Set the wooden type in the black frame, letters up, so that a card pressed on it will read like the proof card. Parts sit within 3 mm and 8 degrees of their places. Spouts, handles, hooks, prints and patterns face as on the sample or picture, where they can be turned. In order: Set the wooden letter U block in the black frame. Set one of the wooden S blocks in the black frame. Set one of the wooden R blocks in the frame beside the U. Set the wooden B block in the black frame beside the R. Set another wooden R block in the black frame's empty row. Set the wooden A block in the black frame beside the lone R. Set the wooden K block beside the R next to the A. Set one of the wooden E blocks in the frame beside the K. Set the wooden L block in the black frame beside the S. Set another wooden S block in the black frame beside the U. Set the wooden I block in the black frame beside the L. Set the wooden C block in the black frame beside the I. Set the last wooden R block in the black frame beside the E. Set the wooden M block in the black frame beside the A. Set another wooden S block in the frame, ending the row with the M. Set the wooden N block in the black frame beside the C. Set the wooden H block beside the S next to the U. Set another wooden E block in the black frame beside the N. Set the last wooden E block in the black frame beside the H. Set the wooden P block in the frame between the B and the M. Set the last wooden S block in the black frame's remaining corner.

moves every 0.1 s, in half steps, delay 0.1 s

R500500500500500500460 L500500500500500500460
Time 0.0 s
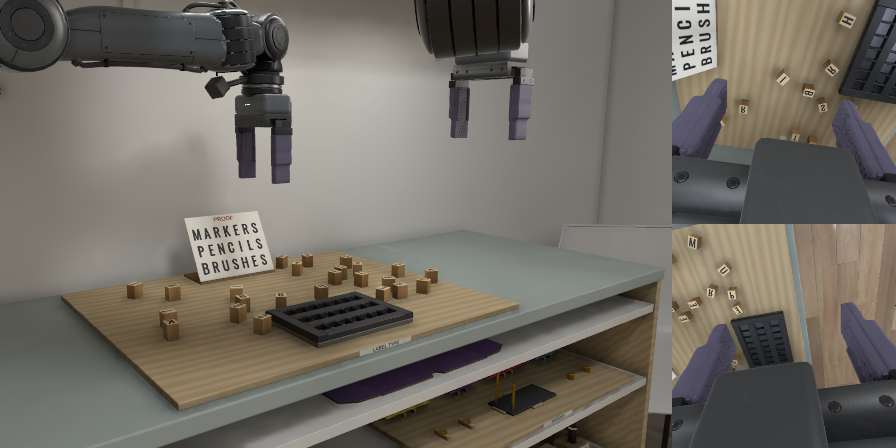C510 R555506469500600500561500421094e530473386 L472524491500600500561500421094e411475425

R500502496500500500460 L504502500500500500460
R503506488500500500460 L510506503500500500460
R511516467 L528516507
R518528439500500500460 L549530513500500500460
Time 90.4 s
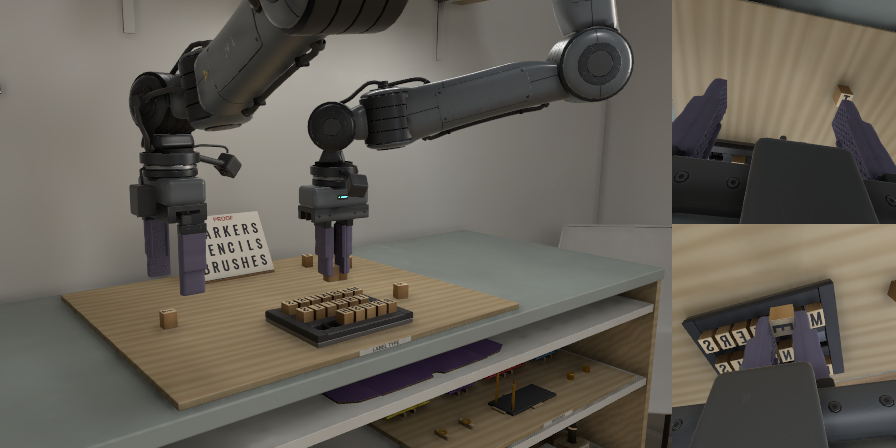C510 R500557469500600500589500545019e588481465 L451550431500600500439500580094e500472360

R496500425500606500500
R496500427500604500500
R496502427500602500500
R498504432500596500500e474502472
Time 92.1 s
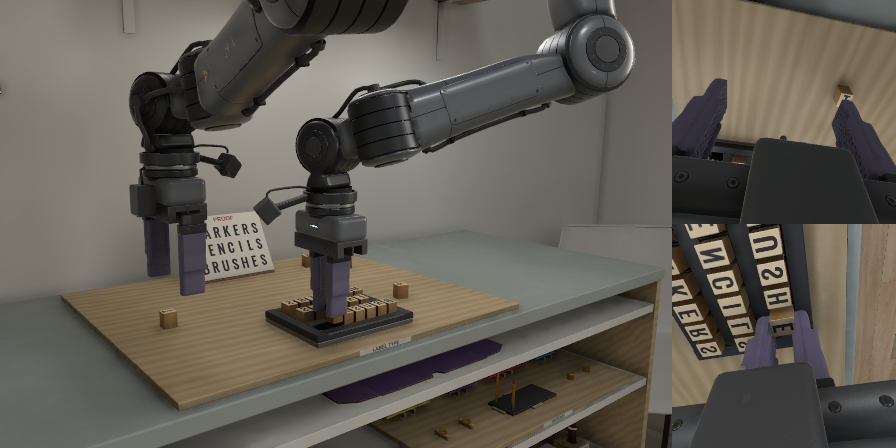C510 R499564441500600500561500421019e580481450 L451550431500600500439500580094e500472360

R500512500500502500510
R500506500
hold
hold
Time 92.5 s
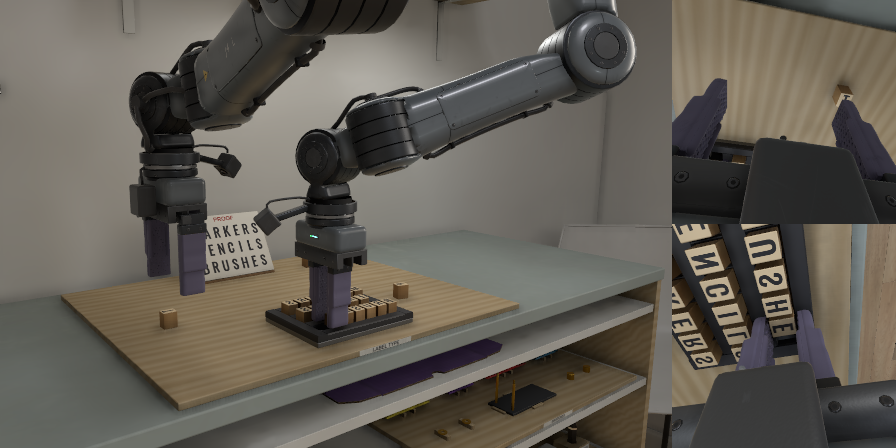C510 R499566441500600500560500420029e580480447 L451550431500600500440500580094e500472360

R500498502
R500490502
R500482502500498500500
R505474506500492500500
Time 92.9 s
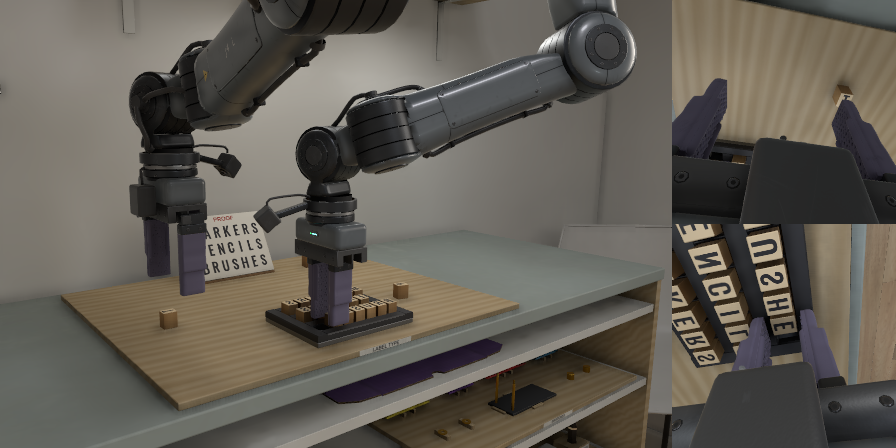C510 R499565441500600500561500420029e580480448 L451550431500600500440500580094e500472360

R512470519500482500500
R528478547500460500500
R544488574500436500500
R556494593500420498500
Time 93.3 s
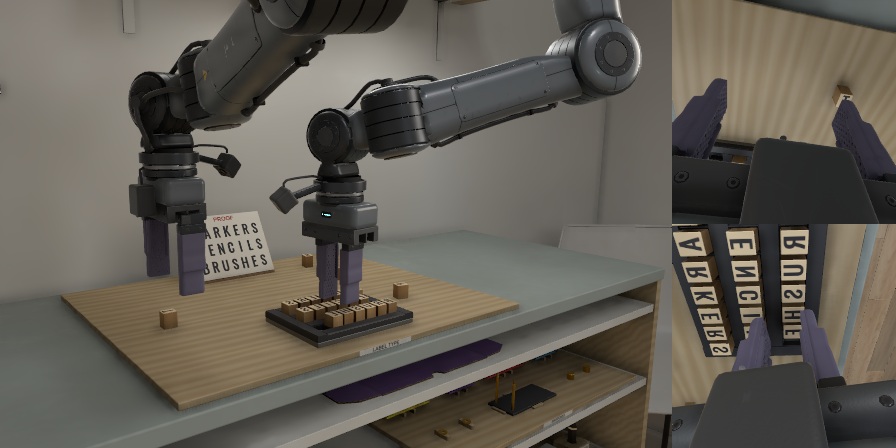C510 R503560449500600500577500436029e585481455 L451550431500600500439500580094e500472360

R560498599500412500500
R562504602500410500500
R564508600500412500500
R556510595500418500500
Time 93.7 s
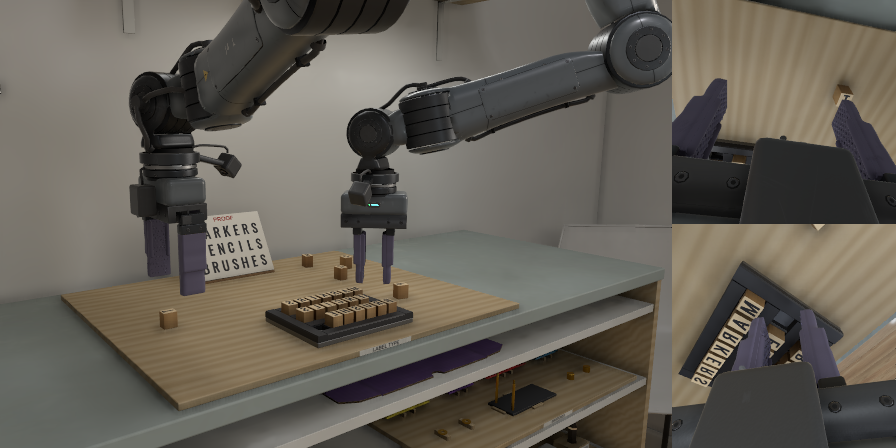C510 R517560471500600500600500498029e601478459 L451550431500600500439500580094e500472360

R549512582500426500500
R533510555500450500500
R520508528500474500500
R507504511500490500500
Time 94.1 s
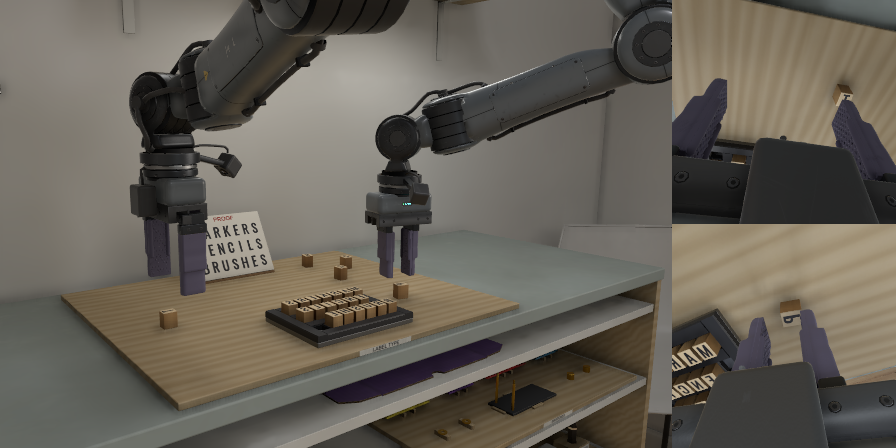C510 R526562486500600500590500543029e606475456 L451550431500600500439500580094e500472360

hold
R498500500
R498500500500500500500
R500502500e501502510
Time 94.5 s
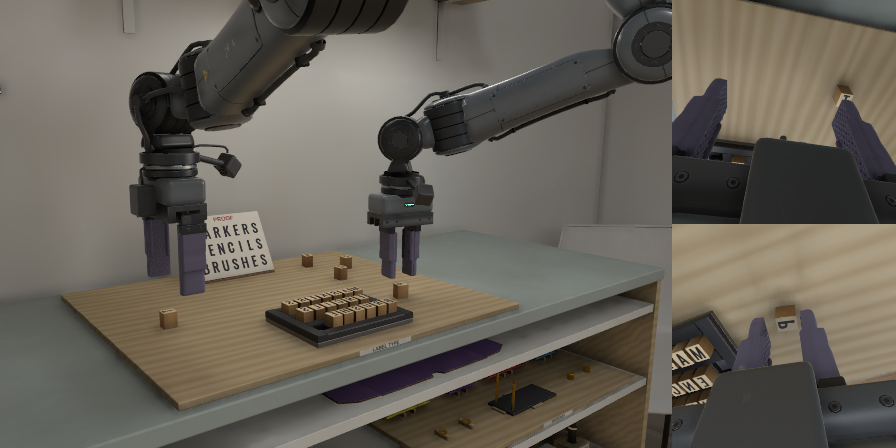C510 R527562487500600500589500545029e606475456 L451550431500600500439500580094e500472360

R500510500500504500500e501502512
R502518502500508500500e496502506
R502522502500506500500e494502503
R502522502e496502506
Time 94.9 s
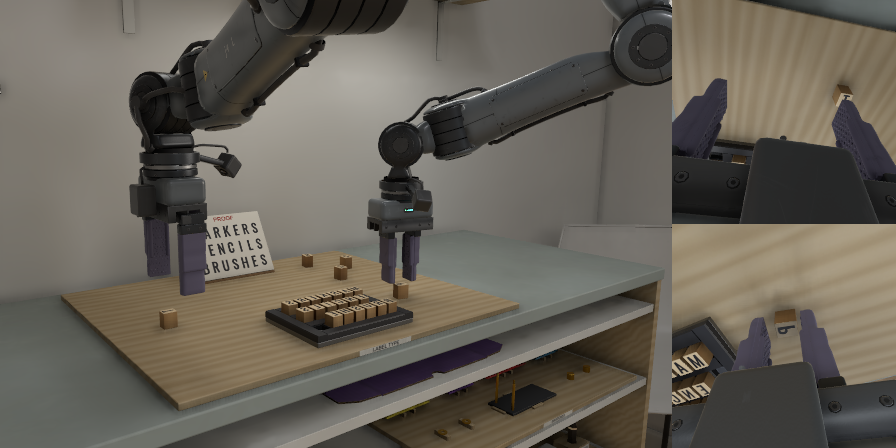C510 R527565487500600500591500542029e605476458 L451550431500600500439500580094e500472360

R500516500e496502504
R500510498500500500484
hold
hold
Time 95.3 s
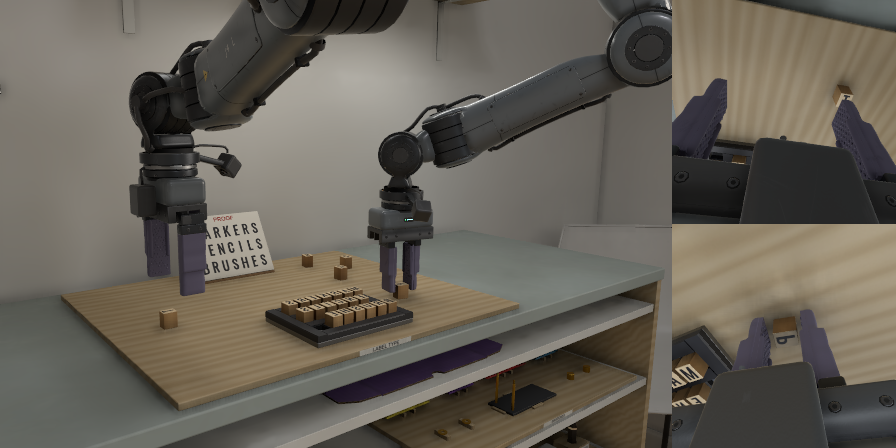C510 R527568487500600500591500542029e604476458 L451550431500600500440500580094e500472360

hold
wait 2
R500498500
R500486500500500500490
R500472500500502500500
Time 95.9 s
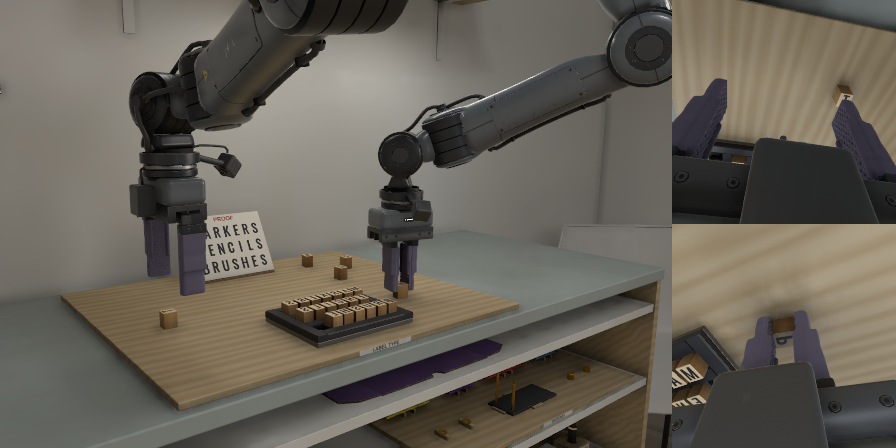C510 R527568487500600500591500542019e604476458 L451550431500600500439500580094e500472360

R498460496500508500500
R495454492500516500500
R488464479500538500500
R481482464500562498500
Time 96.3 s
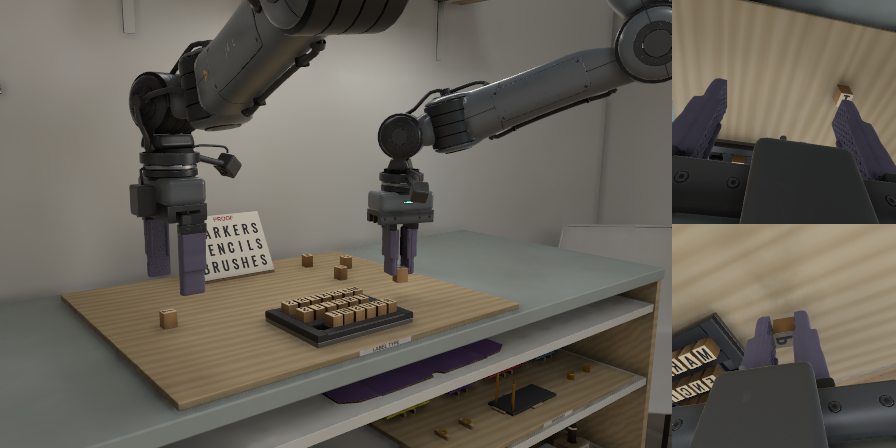C510 R526560486500600500593500536019e606475455 L451550431500600500440500580094e500472360

R476492456500578498500
R474498456500584500500
R474502452500586502500
R474502452500586500500
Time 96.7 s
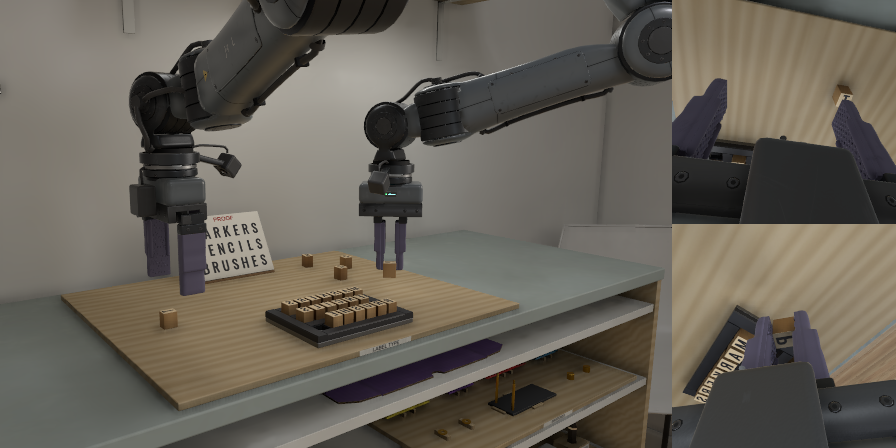C510 R522557477500600500598500481019e605476454 L451550431500600500439500580094e500472360

R476502456500580500500
R479504462500570500500e476508498
R486504473500548500500e482506500
R493502489500524500500e488504499
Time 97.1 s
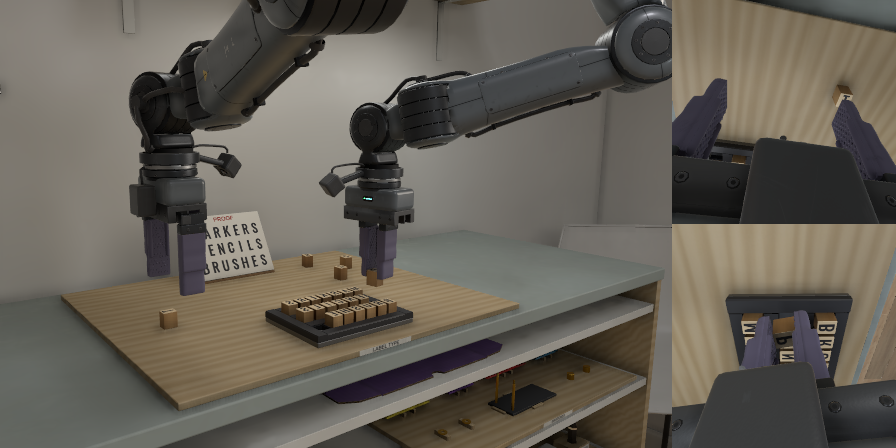C510 R516558467500600500570500428019e599477453 L451550431500600500439500580094e500472360

R496500496500510500500e494500496
R500500498
hold
hold
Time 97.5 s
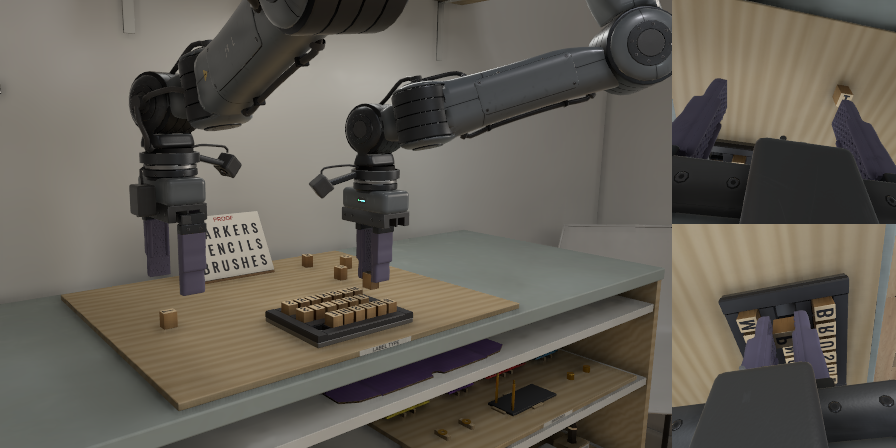C510 R515558466500600500561500421019e598478453 L451550431500600500440500580094e500472360

R500514500
R500528498
R500534498
R500530500
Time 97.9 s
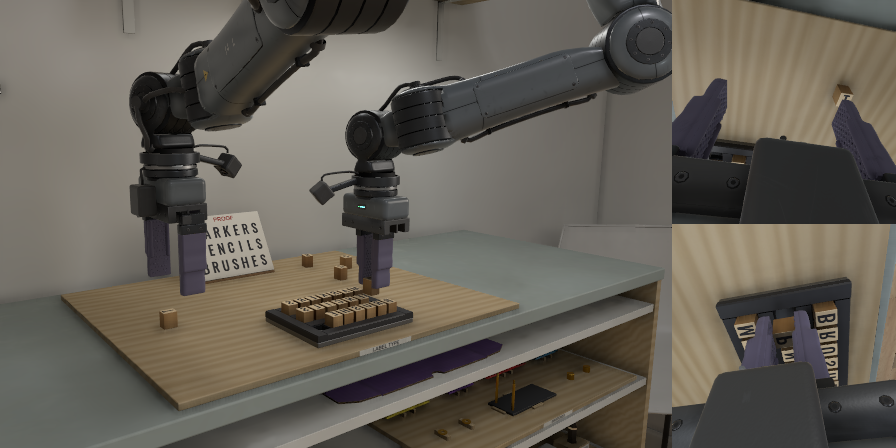C510 R515561466500600500561500421019e597478450 L451550431500600500439500580094e500472360

R500522502
R500512500500500500510
R500506500
hold
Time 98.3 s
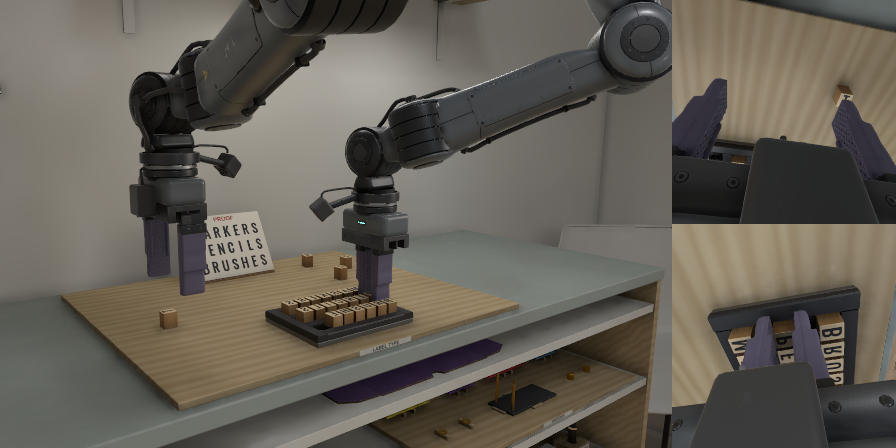C510 R515566466500600500561500421019e595478447 L451550431500600500439500580094e500472360

hold
hold
hold
R500498500
R500490500
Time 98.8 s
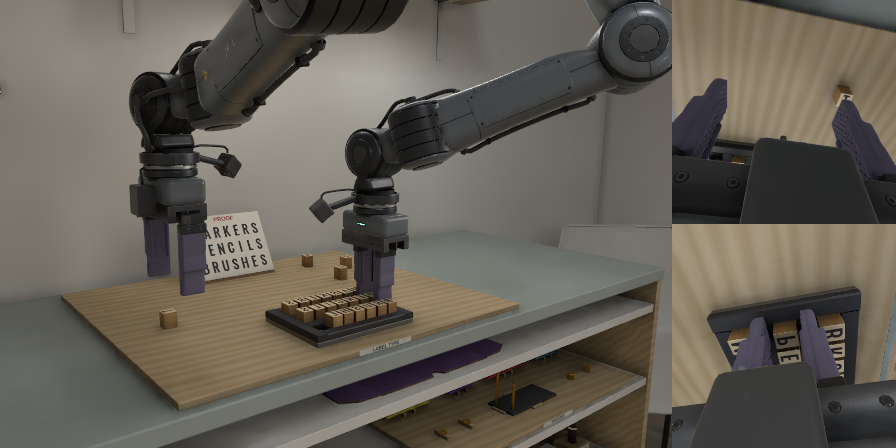C510 R515566466500600500561500421029e595478447 L451550431500600500440500580094e500472360

R500482500
R497474508
R492470521500502500500
R482476551500506500500
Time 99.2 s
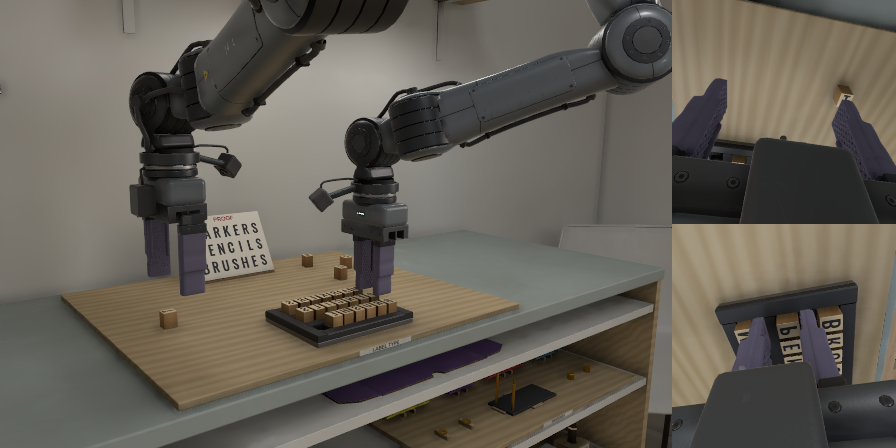C510 R515562467500600500561500421029e596478449 L451550431500600500440500580094e500472360

R471486578500508500500
R464494597500508500500
R461498605500508500500
R459500609500508500500
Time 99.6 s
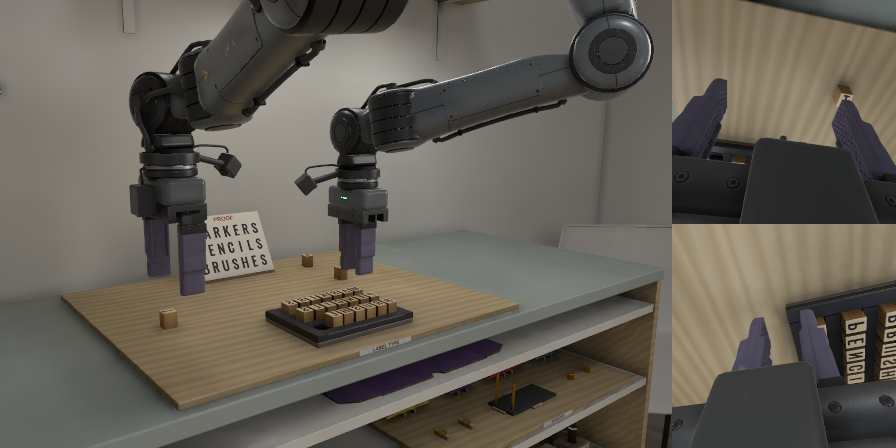C510 R508559485500600500556500417029e589480452 L451550431500600500439500580094e500472360

R459500609500510500500
R461500609502510500500
R461500609502508500500
R461502609500508500500
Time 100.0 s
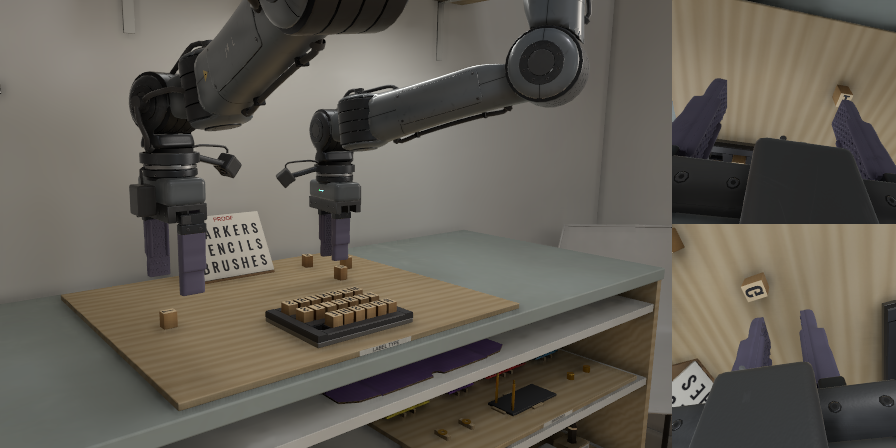C510 R499559509500600500550500414029e572482458 L451550431500600500439500580094e500472360

R459504607500510500500
R463508599500508500500
R468510588502506500500e444484564
R479510558502506500500
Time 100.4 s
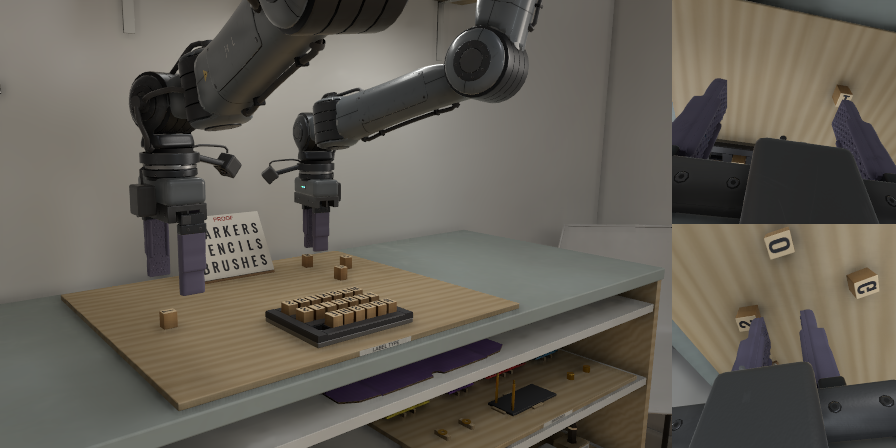C510 R491561532500600499545499411029e555481471 L451550431500600500439500580094e500472360

R491508531
hold
R498502502
hold
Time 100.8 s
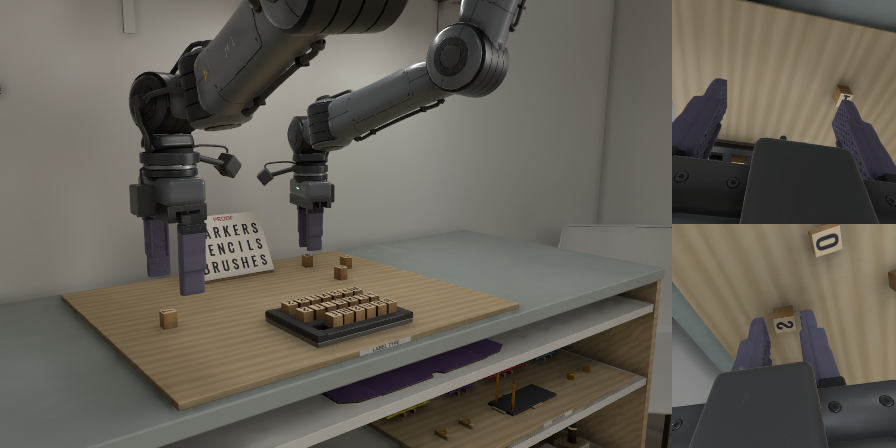C510 R489562538500600500543500410029e549478478 L451550431500600500440500580094e500472360

R500500500
hold
R502510500
R500520500
R498522500
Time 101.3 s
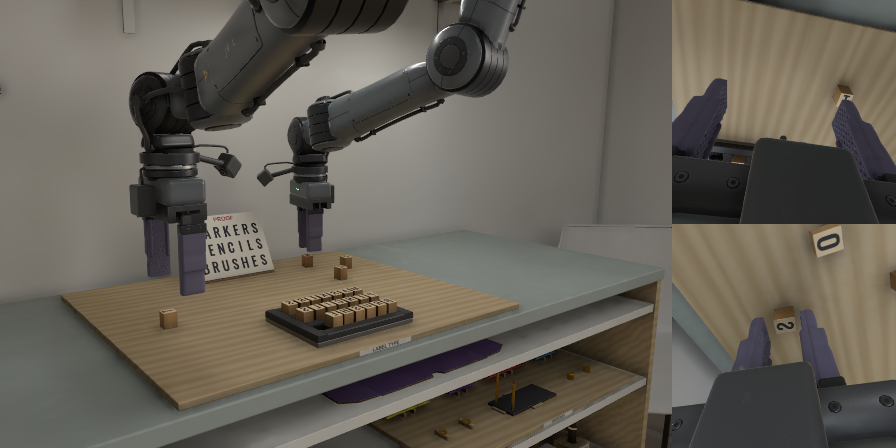C510 R489563538500600500543500410029e549478478 L451550431500600500440500580094e500472360

R498518500
R500514500
R500510500500500500484
hold
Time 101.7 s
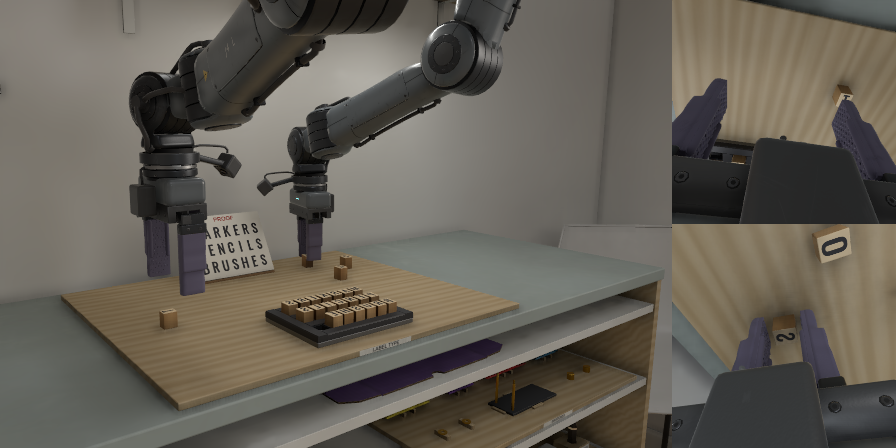C510 R489567538500600500543500410029e547478479 L451550431500600500439500580094e500472360

hold
hold
hold
hold
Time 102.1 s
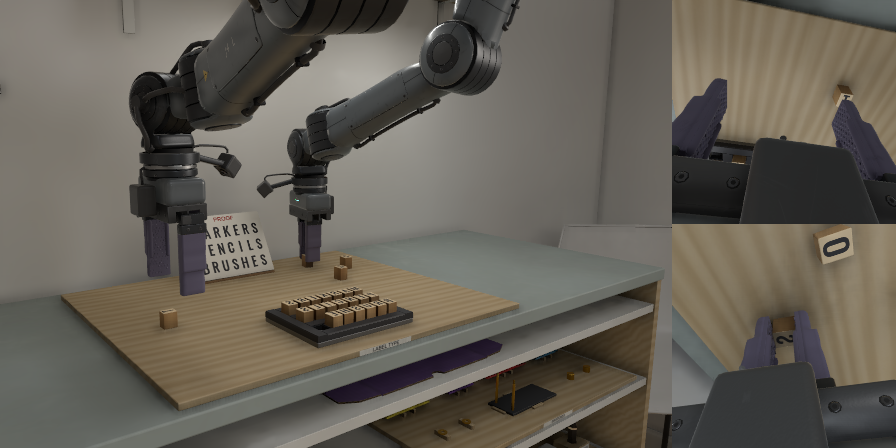C510 R488568538500600500543500410019e547478479 L451550431500600500440500580094e500472360

R502498500
R502486500
R500472500500500500490
R499460492500492500500
R500454478500478500500
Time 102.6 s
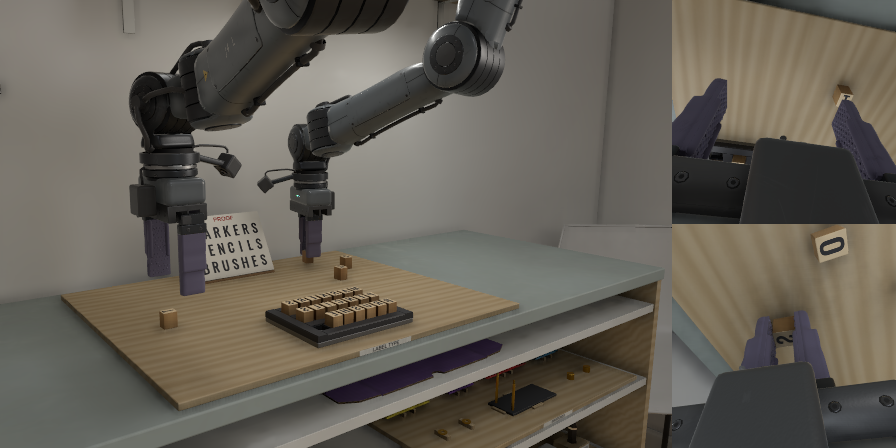C510 R489565538500600500543500410019e548478479 L451550431500600500440500580094e500472360

R504466448500450500500
R507482420500424500500
R509494398498404500500
R507500390498394500500
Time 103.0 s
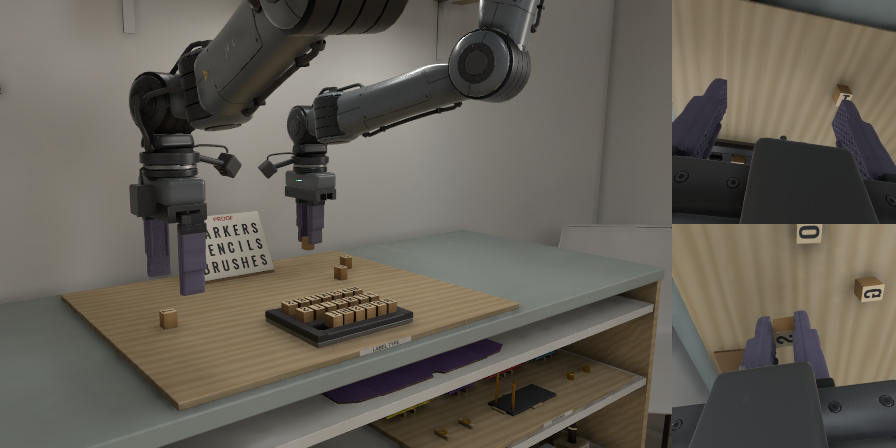C510 R489557527500600501572501431019e558481473 L451550431500600500440500580094e500472360

R507502388500392500500
R507502388500392500500
R507500388498392500500
R507500388498392500500
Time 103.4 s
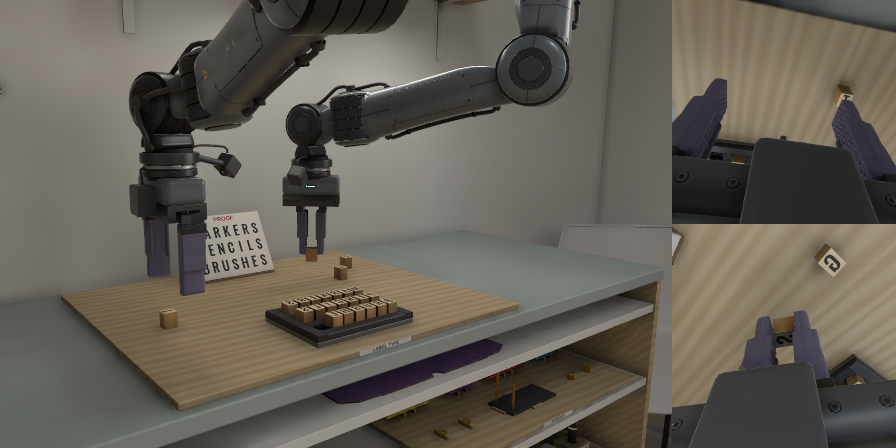C510 R491557503500600501600500506019e572483467 L451550431500600500439500580094e500472360

R507502388500392500500
R507502388500390500500
R505500390498390498500
R503500390498392498500e492500525
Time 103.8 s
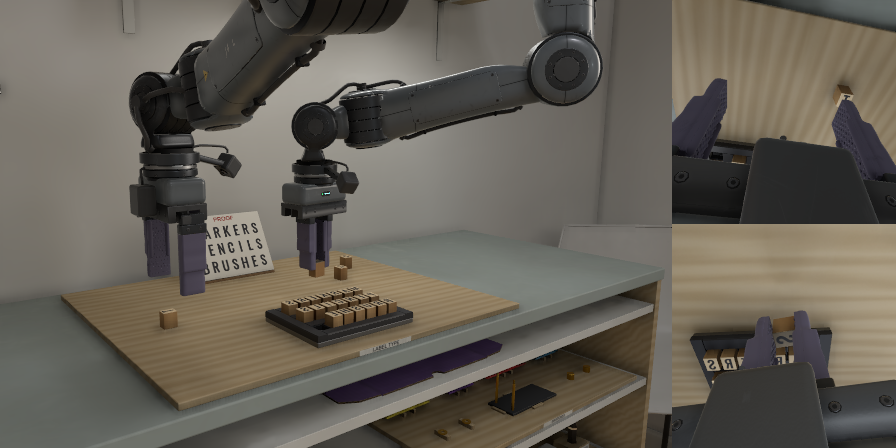C510 R493557478500600501562500578019e580482469 L451550431500600500439500580094e500472360

R505502388498392500500
R507504392498394500500
R505504398498400500500
R502504410500412500500
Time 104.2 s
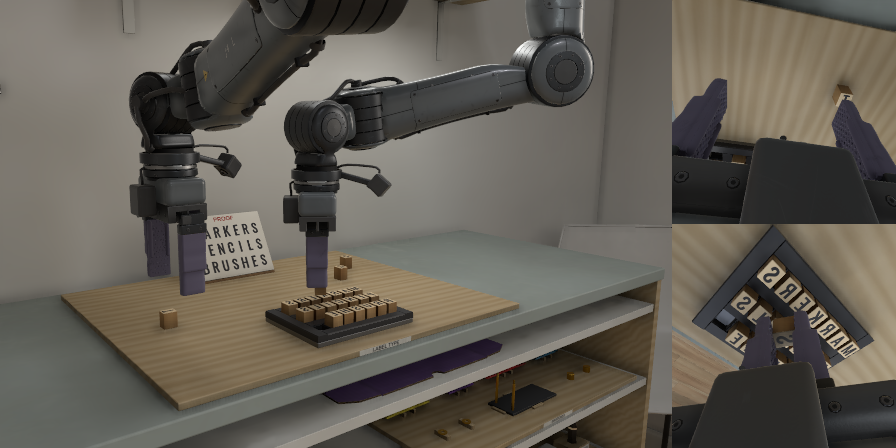C510 R495557453500600500484500599019e577482474 L451550431500600500439500580094e500472360

R501504440500442500500
R501502470500470500500
R501502490498488500500
hold
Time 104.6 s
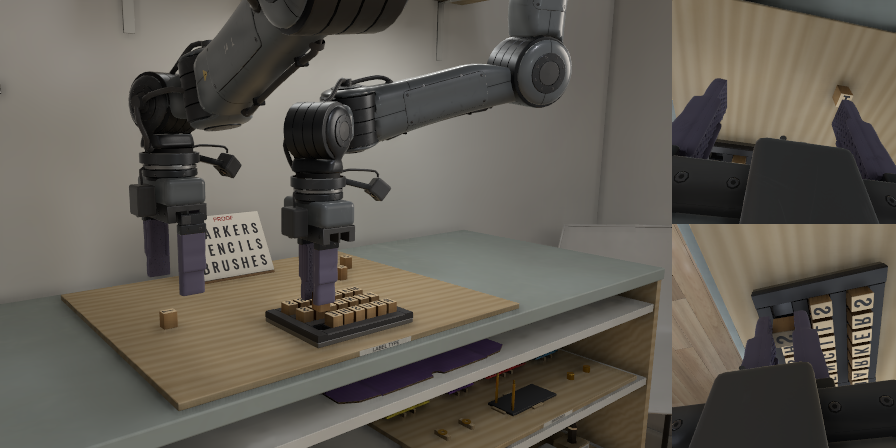C510 R495558439500600500441499580019e571482476 L451550431500600500440500580094e500472360

R500500500500500500500
hold
hold
R498500502
